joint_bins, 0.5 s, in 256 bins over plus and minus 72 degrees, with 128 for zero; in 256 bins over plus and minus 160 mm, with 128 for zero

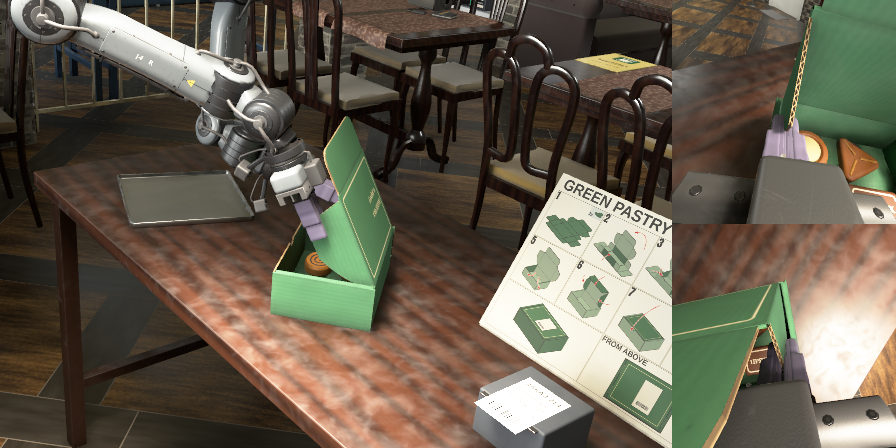R joints -22 -6 -17 90 25 -40 -5, 347 -128 948, 45 -3 -89, -9 -100 -2, 6. L joints 14 3 -126 28 68 -40 85, 365 102 914, 94 -4 -34, -4 -100 2, 2. Torso joints 766. Base. Camera 460 -1358 1545, -6 90 -43, 99 11 9

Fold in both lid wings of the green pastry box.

128 129 127 128 128 128 129 65 128 128 128 127 128 128 128 10 128 128 128 128
